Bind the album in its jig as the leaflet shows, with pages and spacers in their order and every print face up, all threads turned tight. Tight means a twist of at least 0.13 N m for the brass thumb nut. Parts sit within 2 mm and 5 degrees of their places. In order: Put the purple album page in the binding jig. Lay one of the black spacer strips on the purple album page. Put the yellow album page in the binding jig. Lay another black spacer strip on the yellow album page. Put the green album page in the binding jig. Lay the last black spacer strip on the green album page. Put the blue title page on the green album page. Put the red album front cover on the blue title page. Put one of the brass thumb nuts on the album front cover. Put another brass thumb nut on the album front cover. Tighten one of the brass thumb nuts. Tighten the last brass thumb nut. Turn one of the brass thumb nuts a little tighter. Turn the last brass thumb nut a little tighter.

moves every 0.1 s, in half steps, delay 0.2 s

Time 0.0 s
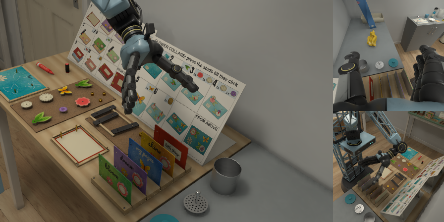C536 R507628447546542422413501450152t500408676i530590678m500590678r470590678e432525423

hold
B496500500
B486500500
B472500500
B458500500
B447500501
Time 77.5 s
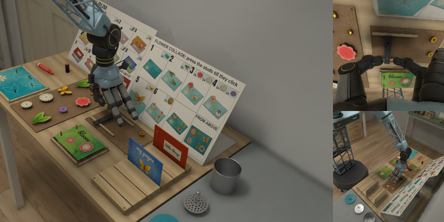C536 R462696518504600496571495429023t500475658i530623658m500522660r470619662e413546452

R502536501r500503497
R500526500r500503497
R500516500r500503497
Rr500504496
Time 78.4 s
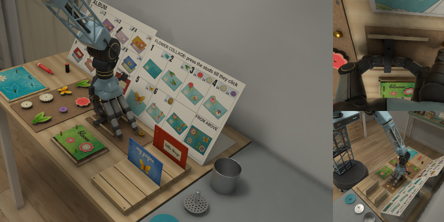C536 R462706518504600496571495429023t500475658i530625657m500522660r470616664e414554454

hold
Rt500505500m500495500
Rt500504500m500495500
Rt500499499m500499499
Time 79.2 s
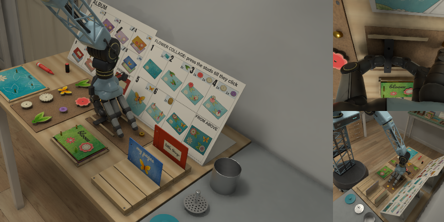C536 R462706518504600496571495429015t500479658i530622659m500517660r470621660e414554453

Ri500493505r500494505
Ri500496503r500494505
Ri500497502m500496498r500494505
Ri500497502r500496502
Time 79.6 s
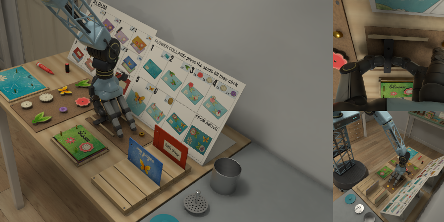C536 R462706518504600496571495429014t500479658i530614666m500517661r470616664e414554453

R500494500r500499501
R500482500
R498466499r500499500e501472492
R497454497r500501499e500460487
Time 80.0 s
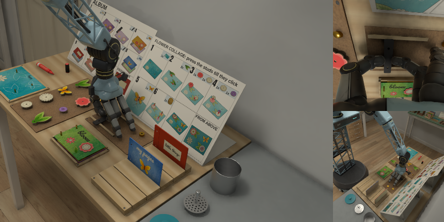C536 R462706518504600496571495429014t500479658i530611667m500517661r470611668e414554453

R481452487
R456462473r500499500
R432478458498500499500
R420490450
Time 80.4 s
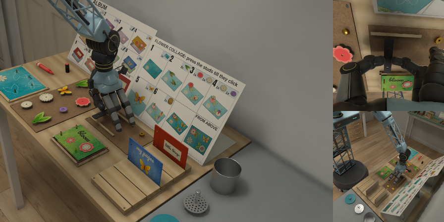C536 R460697516504600497571495429014t500479658i530611668m500517661r470613666e412542451

R418496450496500499500
R425498452496502499500
R437500460
R453500470
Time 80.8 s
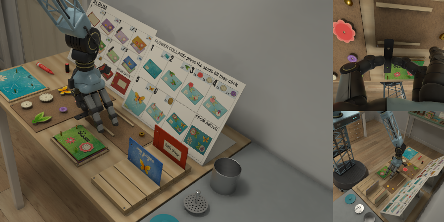C536 R444695507505600496570493429014t500479658i530611668m500517661r470610668e403531452

R467500479498500499500
R481498487e491490501
R487500494e497498501
R496500499497500501500e500500500
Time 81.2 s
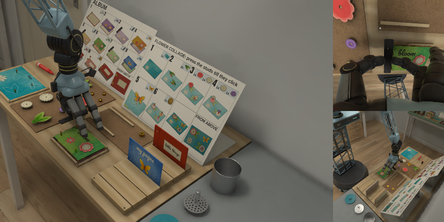C536 R435695501506600495570492429014t500479658i530611668m500517661r470610668e399527453

Re500502500
hold
hold
hold
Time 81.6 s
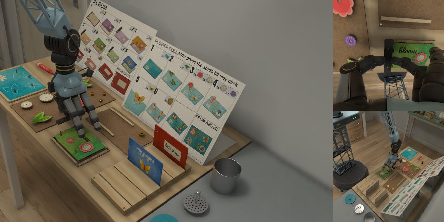C536 R434695501505600494570492429014t500479658i530611668m500517661r470610668e399527453

hold
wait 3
R500510481
R499518464503502499500
R501522460
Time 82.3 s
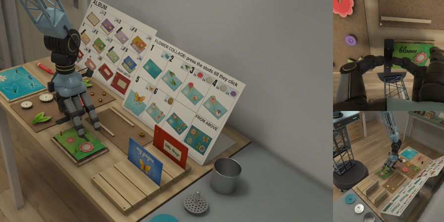C536 R434695500505600494570492429014t500479658i530611668m500517661r470610668e399527453

R499520470
R499518485
R500516494
R500512500
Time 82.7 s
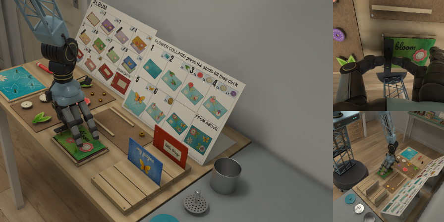C536 R434699493506600495569492428014t500479658i530611668m500517661r470610668e400528452

R500512500
R500512500
R500512500
R500508500
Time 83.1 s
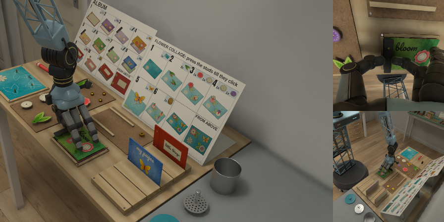C536 R434702493506600495569492428014t500479658i530611668m500517661r470610668e401529453

hold
hold
hold
hold
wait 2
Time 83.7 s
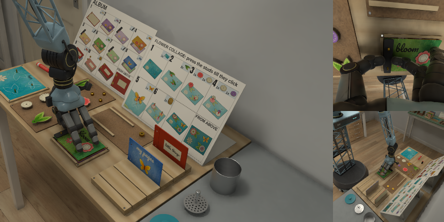C536 R434703493506600495569492428014t500479658i530611668m500517661r470610668e401531454

Rt500501500m500498499
Rt500500501m500499500
Rt500499500m500501500
hold
Rt500498499m500502500
Rt500497500i500506496m500504500r500507496
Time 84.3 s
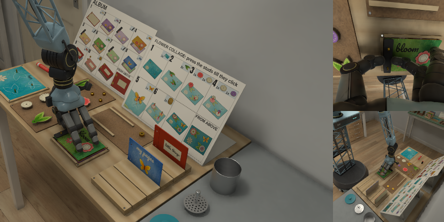C536 R434703493506600495569492428015t500479658i530611668m500517661r470610668e401531454

Rt500498500i500510493r500510493
Rt500499500i500511492r500511492
Ri500508493m500501499r500508493
Rr500506495
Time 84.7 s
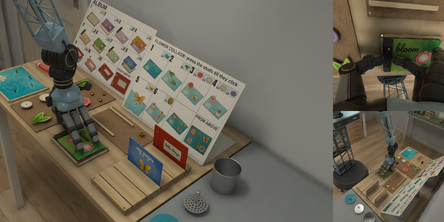C536 R434703493506600495569492428021t500477658i530620662m500521661r470618662e401531454

Ri500503497
Ri500503497
Ri500503497
Ri500503497
Ri500503497
R500496500t500499500i500503497m500502500
R501476498502500501500t500495500i500503497m500506500
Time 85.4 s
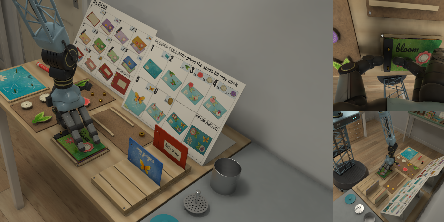C536 R434703493506600495569492428021t500476658i530618663m500521660r470624657e401531454

R501454498503500499500t500492500i500503497m500509500
R504432493508500494500t500489501m500511500
R508422488512500489500t500488504i500505496m500511504
R514420482518498485500t500487509i500506495m500512509
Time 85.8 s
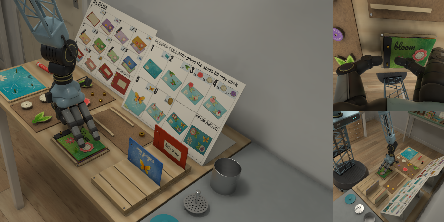C536 R435695493507600497569493428035t500470658i530615665m500529660r470624657e399523451

R516422476521498482500t500489512m500512513
R517426474521498480500t500487515i500505496m500508513
R520428473522500478500t500488511i500505496m500511510
R528438467522500478500t500488506i500505496m500511505
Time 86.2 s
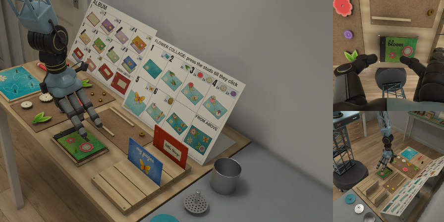C536 R438681489517598509569495428062t500457667i530619662m500542671r470624657e394511446

R537450458523500480500t500489501i500503497m500512502
R547470446521498482500t500489499m500511500e496478482
R554486438521498482500t500489499i500502498m500512500
R559498437518500483500t500489500m500512500
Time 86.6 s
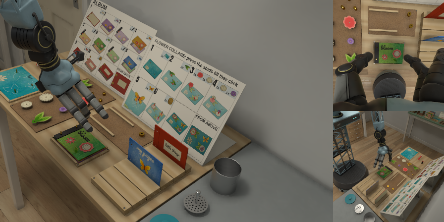C536 R446669481532591526569496428093t500441676i530623658m500557678r470624657e386498439

R562504434518500483500t500488500m500512500
R562506432518500485500t500488500m500512500
R561508432518500485500t500487500m500511500e553528492
R560508433518500485500t500488500m500511500
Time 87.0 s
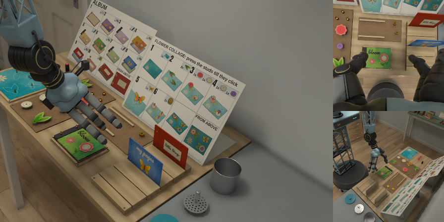C536 R458668468542583538569498428120t500428676i530625657m500571678r470624657e394501436

R561510436518500483500t500490500m500511500
R562510434518500485500t500489500m500511500
R561508436518498485500t500490500m500509500e570546481
R558506439518498485500
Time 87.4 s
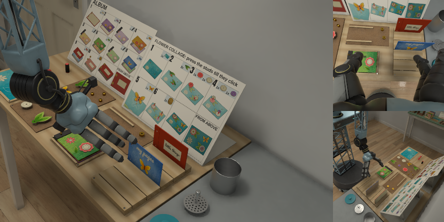C536 R470670455550573547569499428147t500415676i530625657m500586678r470624657e407508434

R553508442515500486500
R546506450513500487500
R538506460512500489500
R528504471509500492500e533530488
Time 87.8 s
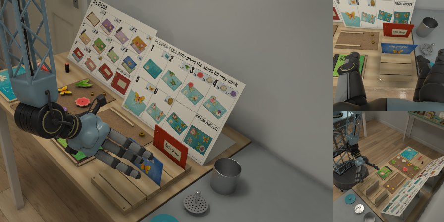C536 R481671443556563554570499429152t500408676i530625657m500591678r470624657e420516429

R520502479506500496500
R510502489503500497500
R507502492
R504502495
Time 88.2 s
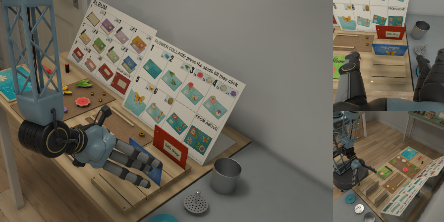C536 R485671439558558557570500429152t500407676i530625657m500591678r470624657e424520427

hold
hold
R500498500
hold
hold
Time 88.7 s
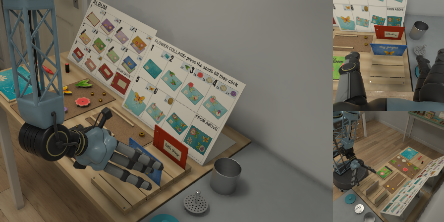C536 R486671438559558557570500429152t500407676i530625657m500591678r470624657e425521426

hold
R521516520
R540534538
R551544550e515550518
R546542547502500501500e512548521
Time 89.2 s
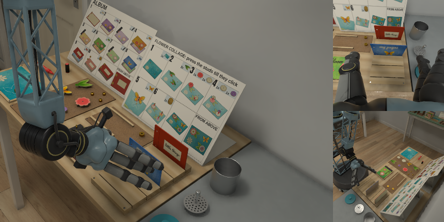C536 R487672439559558557570500429152t500407676i530625657m500591678r470624657e426521426

R536532537
R525526525
R515516513
hold
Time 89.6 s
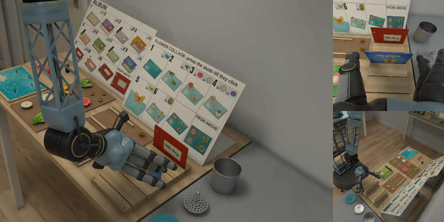C536 R497681449558557558570501429152t500407676i530625657m500591678r470624657e429531430

hold
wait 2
Rt500502500m500498500
Rt500505500m500494500
Rt500508500m500491500
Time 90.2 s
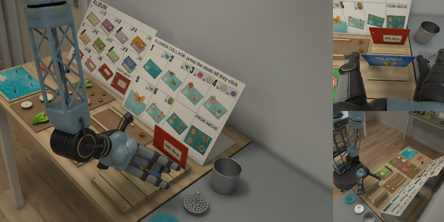C536 R498682450558557558570501429152t500408676i530625657m500590678r470624657e429532430

Rt500505500m500498500
Rt500503501i500497503m500495502r500497503
Rt500504502i500493506m500491503r500493506
Rt500505502r500493506
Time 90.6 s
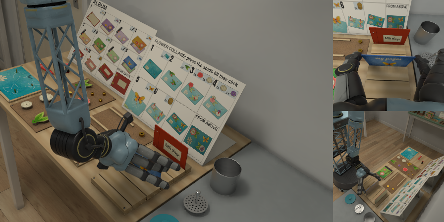C536 R498682450558557558570501429147t500414677i530625657m500585679r470624657e429532430

Rt500505501i500492506r500492506
Ri500492506r500492506
Ri500492506r500492506
Rt500505501i500492505r500492505
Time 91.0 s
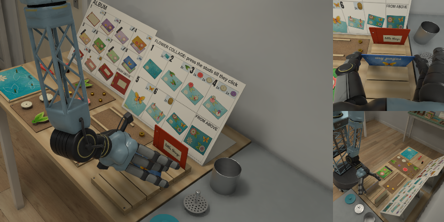C536 R498682450558557558570501429144t500415677i530617664m500582679r470616664e429532430

Ri500492505r500492505
R500490500t500509502i500492505m500487502r500493504
R500472500t500512503i500492505m500482503r500492504
R500450500498500499500i500493504m500482503r500493504
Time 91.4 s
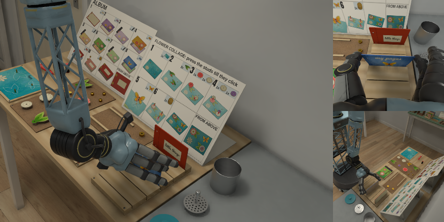C536 R498682450558557558570500429144t500415677i530606671m500582679r470606671e429532430

R495434503495500503500t500512503m500481504r500494503e468432487
R481436519490498511500r500494503e451416490
R460456539478498522500t500513503i500498501r500496502e432414503
R444476555471500530500e423420510
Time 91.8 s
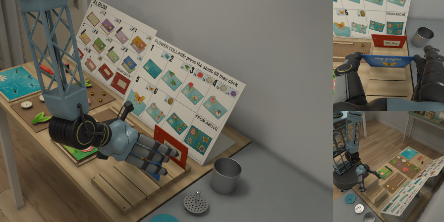C536 R497671452557561556570500429143t500415677i530599675m500581679r470598675e423519428

R440486560468500532500e437428500
R442492555467500531500
R448494548467500531500
R456494544472500529500
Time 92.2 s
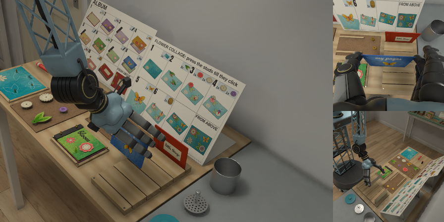C536 R485668462542580542570500429142t500416677i530598675m500582679r470596676e411506428

R463494541477500524500
R465496537479498520500
R465494537480498521500
R462500538477500524500e565526444
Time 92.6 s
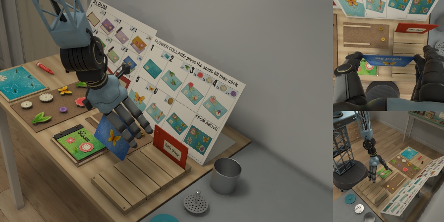C536 R478668469529591528570500428142t500416677i530598675m500582679r470596676e415501419

R461508542472500529500e556544476
R455520546467500536500e541560518
R453534546462500540500e528582556
R455548540458500543500e513602589
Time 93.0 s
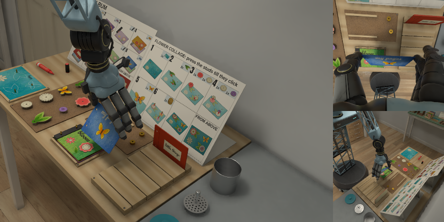C536 R470668476514598511570498428142t500416677i530598675m500582679r470596676e425505410

R461554536456500542500e502616604
R464552532460502539500e492624607
R467548529463502536500e483628602
R470546526466500533500e478632592
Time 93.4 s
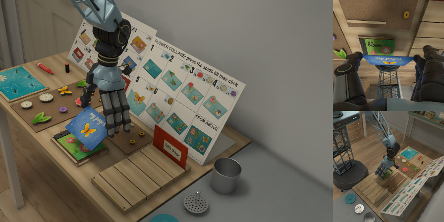C536 R460678484483596480569497428142t500416677i530598675m500582679r470596676e428529429

R473542525469500530500e481634578
R477538520473500525500e486624554
R482530515479500520500
R489522509485500512500
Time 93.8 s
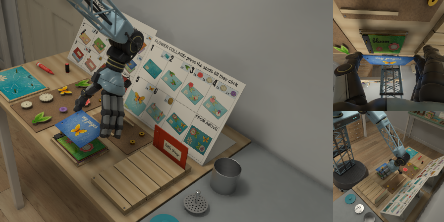C536 R455686488464585461570496428142t500416677i530598675m500582679r470596676e424554445

R492514506491500508500
hold
hold
hold
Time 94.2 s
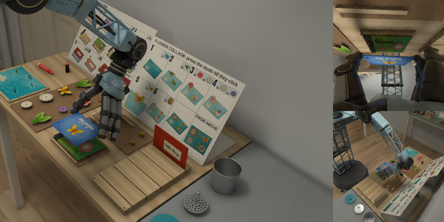C536 R452689490459579454570496429142t500416677i530598675m500582679r470596676e424565447

hold
hold
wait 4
R503520503502500501500
R505538504504502499500
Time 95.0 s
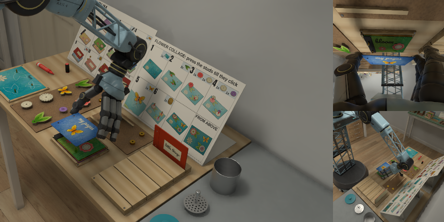C536 R453689490459579455570496429142t500416677i530598675m500582679r470596676e424565447

R505546504506502500500
R505536504
R501526503
R499518502
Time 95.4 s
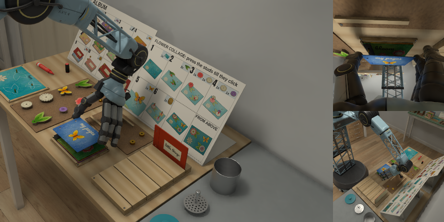C536 R454696490458580457569498428142t500416677i530598675m500582679r470596676e425570447

R500514500
R501512498
R500512500
R500510500
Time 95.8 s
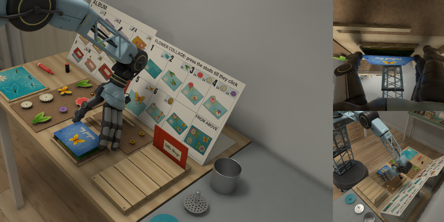C536 R454700491458580457569498428142t500416677i530598675m500582679r470596676e425574447

R500506500
hold
hold
hold
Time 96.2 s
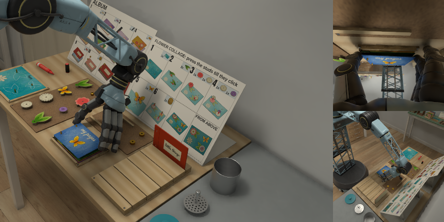C536 R454701491458580458569498428142t500416677i530598675m500582679r470596676e425576448

R500500500
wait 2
Rt500509502i500499500m500485503r500499500
Rt500503501m500495501
Rt500499500i500501500m500501500r500501500
Ri500501500r500501500
Rt500499500m500501500
hold
Rt500497501m500502501
Rm500503501
Ri500505497r500505497
